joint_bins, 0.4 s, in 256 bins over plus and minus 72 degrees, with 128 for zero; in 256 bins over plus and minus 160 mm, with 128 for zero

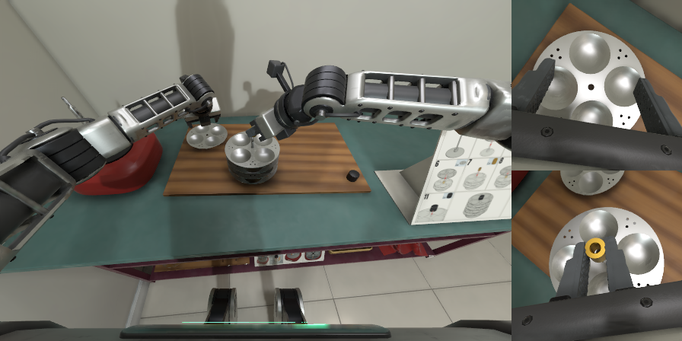R joints 88 37 -90 114 -119 50 39, 485 3 180, 48 53 -69, 74 -67 0, 18. L joints 70 23 -72 67 -145 76 67, 663 193 87, 56 24 -80, 39 -92 0, 84. Torso joints 365. Base. Head 0 50. Camera 117 0 454, 64 0 -77, 0 -100 0

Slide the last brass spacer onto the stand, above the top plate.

127 127 128 127 127 127 128 0 128 128 128 128 128 128 128 196 128 128 128 128 128 128
